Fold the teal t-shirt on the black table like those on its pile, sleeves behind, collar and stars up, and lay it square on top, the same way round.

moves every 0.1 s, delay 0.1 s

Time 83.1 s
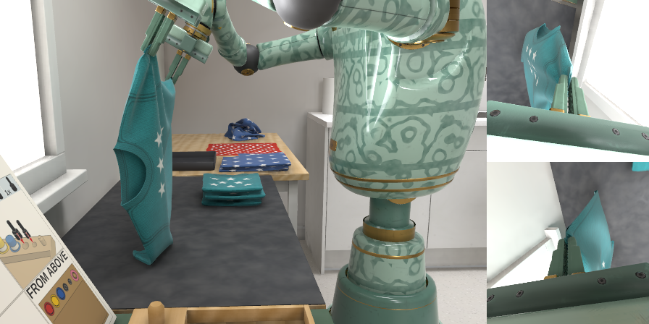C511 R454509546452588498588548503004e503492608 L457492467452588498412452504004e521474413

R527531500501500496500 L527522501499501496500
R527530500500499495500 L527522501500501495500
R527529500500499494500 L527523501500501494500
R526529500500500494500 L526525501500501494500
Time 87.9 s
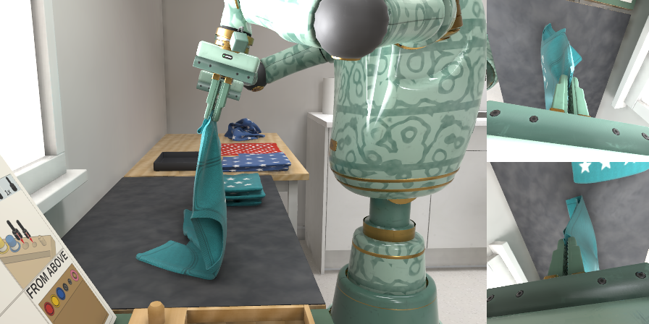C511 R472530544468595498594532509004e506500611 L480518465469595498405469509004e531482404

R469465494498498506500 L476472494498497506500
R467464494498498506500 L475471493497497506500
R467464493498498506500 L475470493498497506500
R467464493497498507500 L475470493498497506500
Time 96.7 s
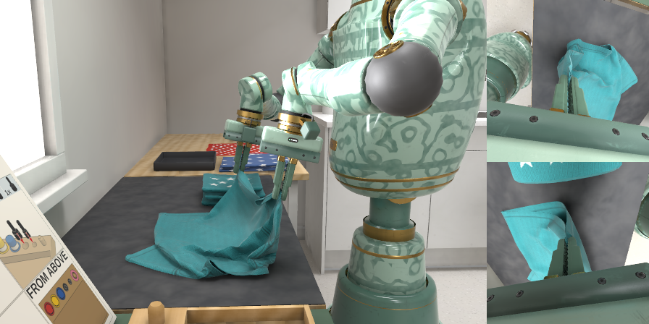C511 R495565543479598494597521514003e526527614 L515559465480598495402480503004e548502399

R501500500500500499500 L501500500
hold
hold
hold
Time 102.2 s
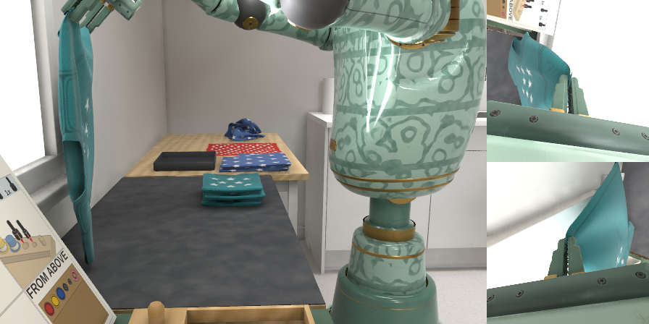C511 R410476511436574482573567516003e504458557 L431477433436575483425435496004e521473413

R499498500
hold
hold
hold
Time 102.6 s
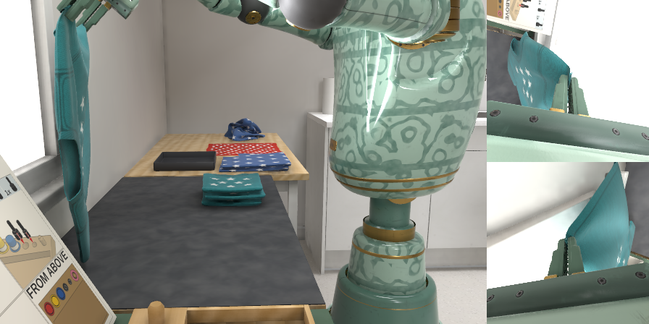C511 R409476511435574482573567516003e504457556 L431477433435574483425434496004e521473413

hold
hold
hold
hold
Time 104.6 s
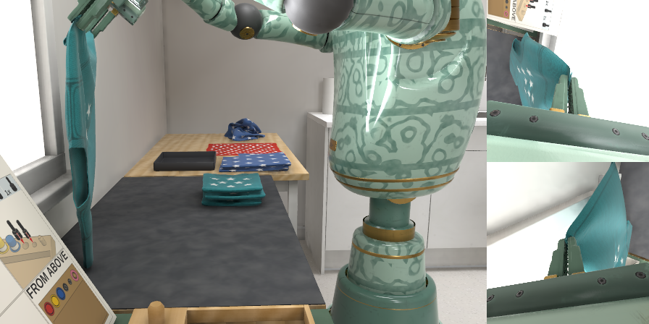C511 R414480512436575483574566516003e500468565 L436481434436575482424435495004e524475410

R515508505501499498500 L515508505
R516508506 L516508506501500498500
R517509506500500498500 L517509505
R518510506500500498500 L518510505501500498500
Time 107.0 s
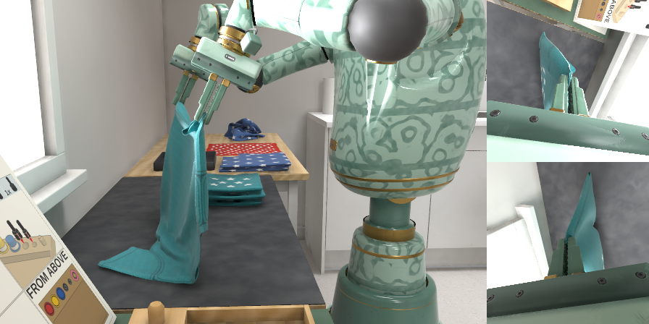C511 R460521529459590489588543519003e504504596 L481522451459590489410458493004e542485397

R520518506501500495500 L520518507500501495500
R520518507501501495500e506510508 L520518506501501495500
R520519506501501495500 L520518506501501495500
R520518506501501495500 L520518506501501495500
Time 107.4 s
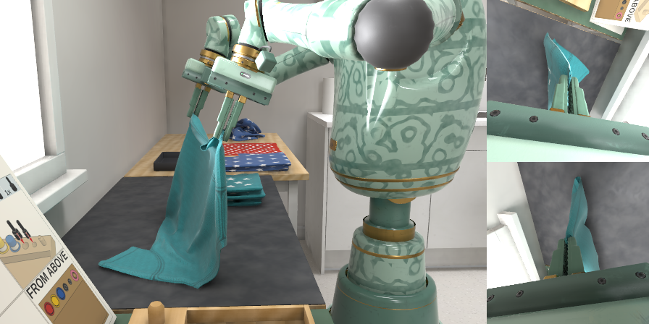C511 R469530532466593490592536519003e506508600 L491530454466593490406465495004e544488396

R519517506502500494500 L519517506501501495500
R518517506502500494500 L518517506502501495500
R518517506501501495500 L518516505502501495500
R518516505501501495500 L518516505501501494500
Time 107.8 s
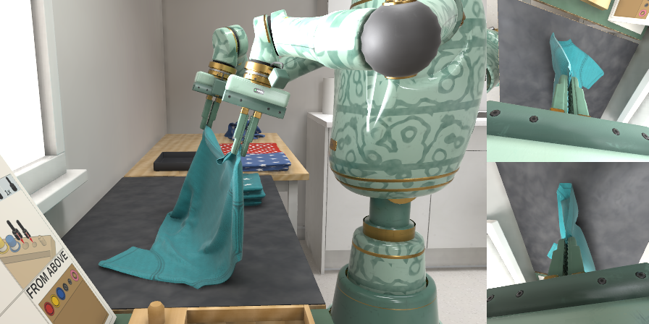C511 R476536534472596492594529519003e508510603 L497537456471595492405471495004e546490395

R517515505501500495500 L517515505501501494500
R516515505501500495500 L516515505501501495500
R515515505501501496500 L516515505501501496500
R515514504501501496500e506508503 L515514505501500496500
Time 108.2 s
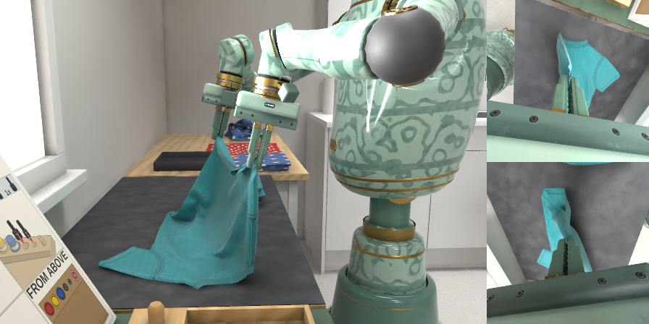C511 R483542536478597494595523519003e511512606 L504543458478597494403477497004e547492396

R514513504501501496500e506508503 L515513504501500496500
R513512504501500496500e506507504 L514512504500501496500
R512511504501500496500e505505504 L513511504500501496500
R512511504501500496500e505505504 L511510504501501496500
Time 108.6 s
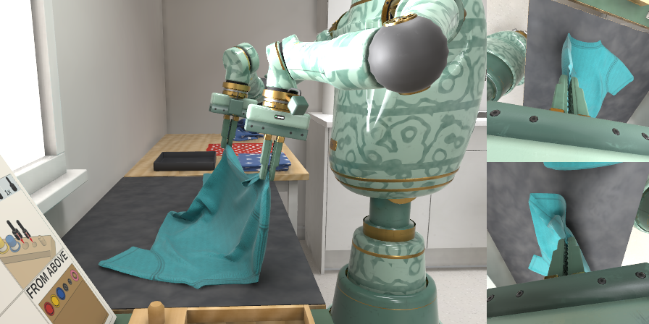C511 R488548538483598495597518518003e513515607 L509549460483598495402483497004e548495396

R511510504501501497500e504505503 L511510503501501497500
R509508503501501497500 L509509502501500497500
R506505502 L506505502
L502501501500500499500
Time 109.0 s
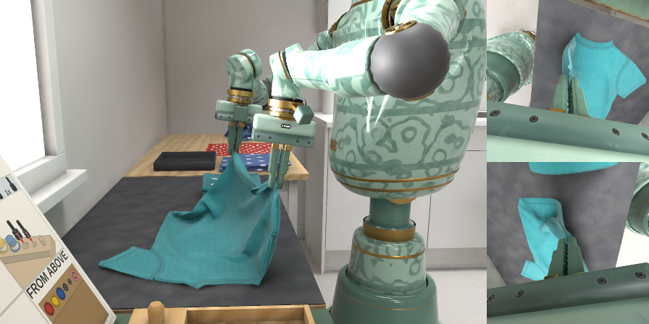C511 R492551539486599496597514517003e515517608 L513552461487599496401486497004e549496396

hold
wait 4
R504505502 L502502502500501499500
R509511504500501500500 L504504504
R512515506 L506506505501502498500
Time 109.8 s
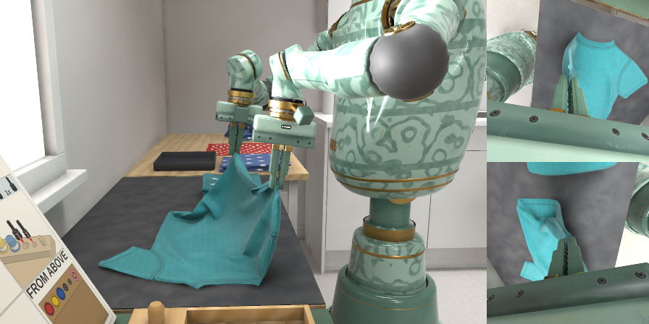C511 R493553539487599497598514517003e516518609 L513553461487599496401487498004e548497397

R514517507500502500500 L506506505501502497500
R515519507 L506507505501503497500
R516520507501502500500 L506508506501503497500
R517520507501502500500 L507508507501503497500
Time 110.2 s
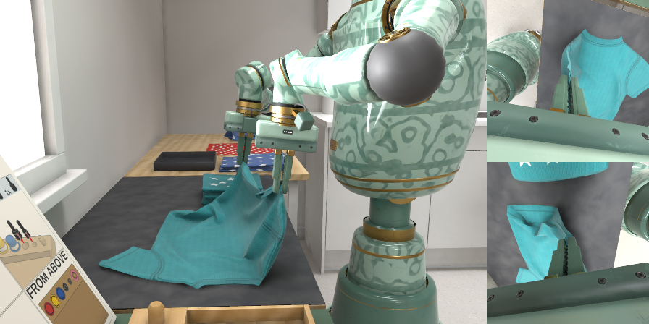C511 R498560542486599497598514515003e522523612 L515556463490599498400490502004e548499397

R517521508501503500500e519514507 L507508507501503496500
R518522508e520515507 L506508507501503496500
R518521507501502500500e519513506 L506508506501503497500
R518520506500502500500 L506508506501503497500
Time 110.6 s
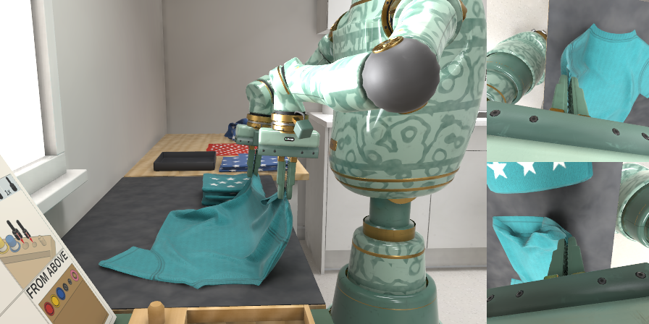C511 R505569545486599498598514512003e530529615 L518559466495600499400495506004e547501399

R517519505500503499500 L506508506500502496500
R517518505500503499500 L505507506500502496500
R516517505500503500500 L504507505500503496500
R516516504499502500500 L504506504500503496500
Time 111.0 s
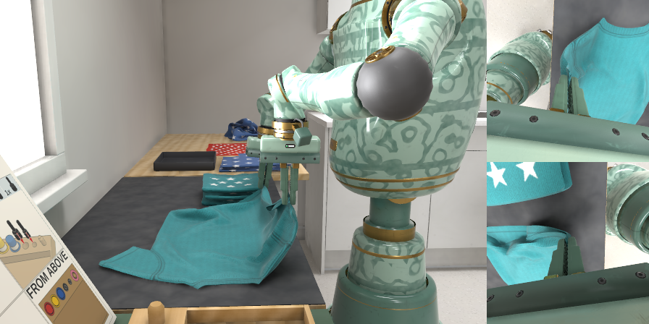C511 R512577547486599499599514508003e536533618 L520563469500600500400500509004e545504401

R515515503499502500500 L505506504500502497500
R513513503500502500500 L504505504500502498500
R512512503500502500500 L503505503501502497500
R510510502 L502504502
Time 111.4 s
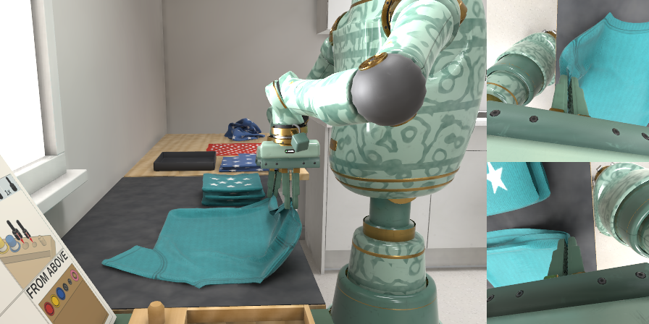C511 R518583549486599499599514506003e542535620 L522565470504600500401504513004e544505402

R508508501500501500500 L502503502500501498500
R505504501
L501500501
hold
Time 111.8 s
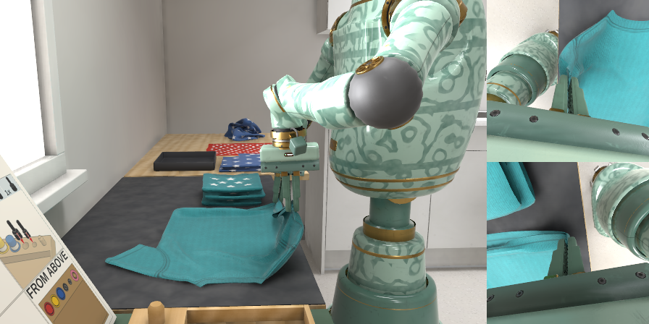C511 R521586549486599499599514504003e544535620 L522566471506600500401506514004e544506403

hold
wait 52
R499498500500501498500 L498498500
R498495500500501497500 L495495500500501499500
R496493501500500496500 L493494501
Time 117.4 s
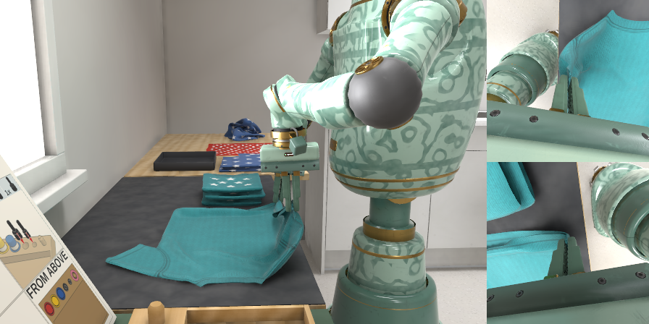C511 R521586549487599499599513504003e543535620 L522566471506600500401506514004e543506403

R496492501500500495500 L491494501500502499500
R495492501500500494500 L491495501500502498500
R495493501500500494500 L489495501500502498500
R494493501500500494500 L488496501500502499500
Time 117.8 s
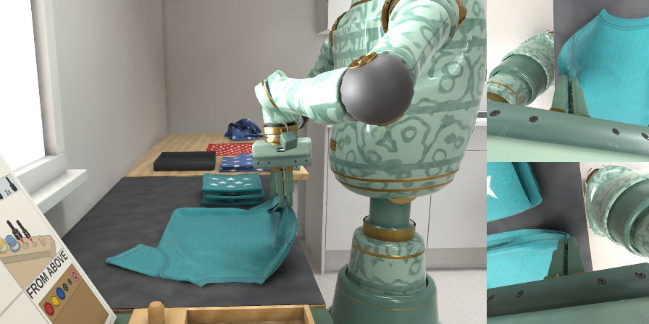C511 R519583550494600499600506504003e539533620 L518564471509600500402509516004e540504404

R493494501501500493500 L487497501501502499500
R493495500501500493500 L485498500501502499500
R492496500500501492500 L484498500500502499500
R491498500500500492500 L483500500500503498500
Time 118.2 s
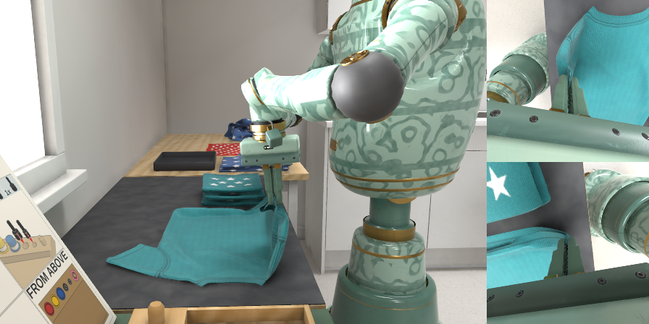C511 R516580550504600500600496504003e534531618 L512562471510599501402510519004e537504406

R490499501500500492500 L481503501500504497500
R488500501500500491500 L478506500501504496500
R487501501500500491500 L477509500501504496500
R487502500501500491500 L477511499501504497500
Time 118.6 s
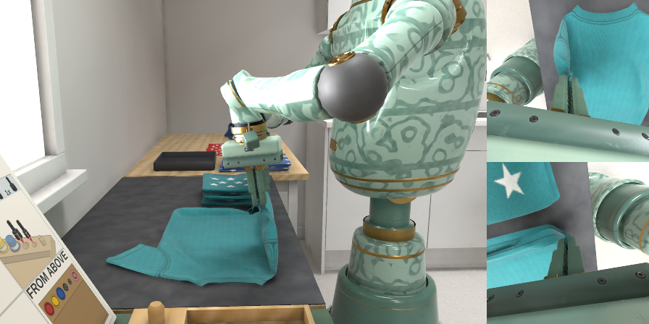C511 R511580550516599500599484504003e530529616 L503564471515599501404514524004e533505410

R489502500501500491500 L478513499500504497500
R492502500500500492500 L480514499500503497500
R495502500500500492500e495500492 L482514500501503497500
R497503500500500493500 L486514500501503498500
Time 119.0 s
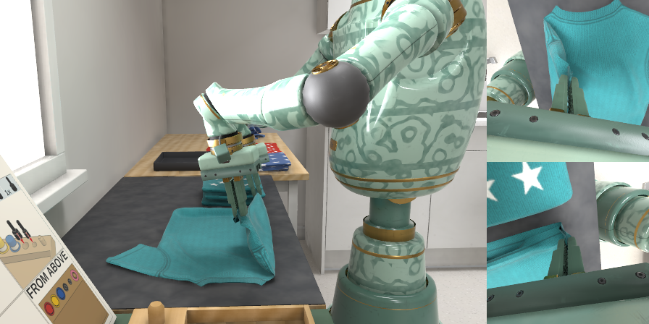C511 R507581550528596501596472504004e526527612 L494570471520598501406519529004e529508416

R499503500500500494500 L488515500501504498500
R500504500500500494500 L489515500500503498500
R500505500500500494500 L490516500500503499500
R500506500500500495500 L492516500500503499500e499512512
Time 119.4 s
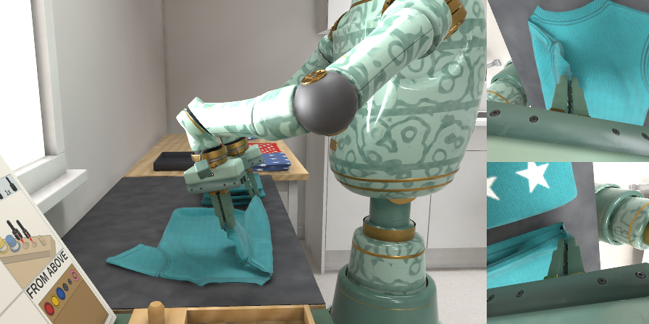C511 R506583550537593501593463504004e525528610 L489576471524597501408522533004e527511421

R501506500501500495500 L493516500501502499500
R501506500501500495500 L494516500501502499500
R500505500500500496500 L495515500501502499500
R501505500500500497500 L497514499500502499500
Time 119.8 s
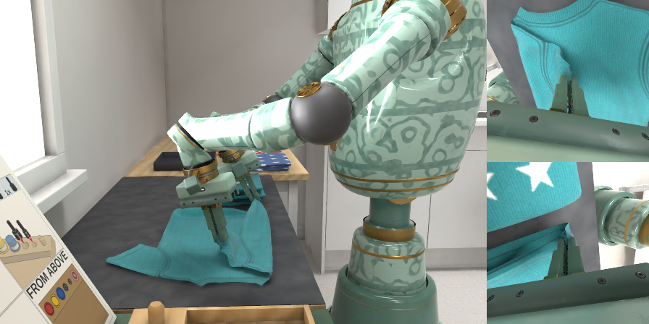C511 R506586550544590502590456503004e524528607 L486583471525597501410523537004e527516426

R501504500500500497500 L498512500500502500500
R501502500
L500502500
hold
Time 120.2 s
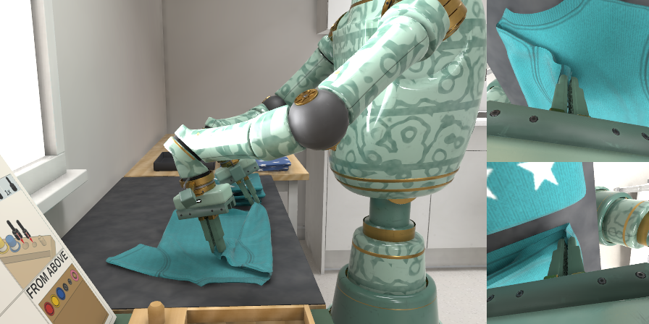C511 R506587550547588502588453503004e524528606 L485587471526597501411523538004e527517427

hold
R501500501500500500517 L500499500500500499516
hold
R500500500
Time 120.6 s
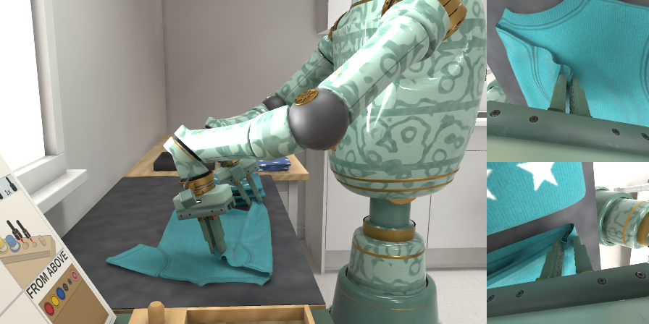C511 R507587550547588502588453503021e524528606 L485587471526596501411524538020e526517428

hold
L500500500500500500503
R496499500 L498500500500500501500
R492499499500500501507 L495499501500500501504
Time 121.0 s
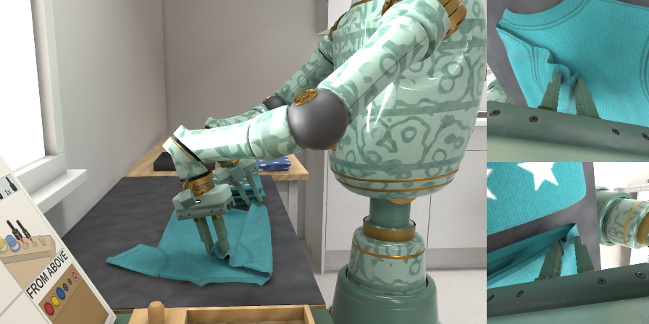C511 R506587550547588502588453503021e524528606 L485588471526597501411524538023e526517428

R489500498 L492499501
R488500498500500502503 L490499501500500501504
R487499498 L490499501
R486498498500500502504 L489498501500501502504
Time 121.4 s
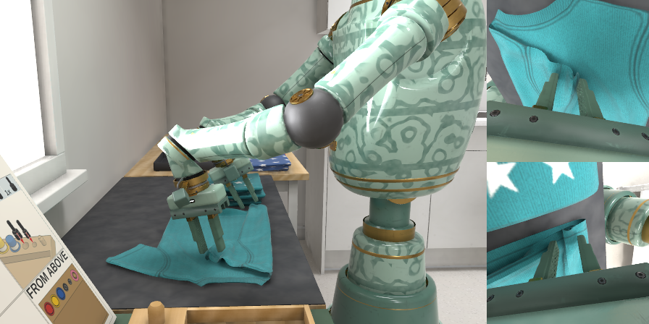C511 R501587549545589502589455503031e522527603 L481587472525597501410523538031e525517430

R485498498500499502500 L488498501
R484498499500500503505 L487498500500500502505
R484496499500500506500 L485495500500500503500
R484493499499500508505 L485492501500500504505
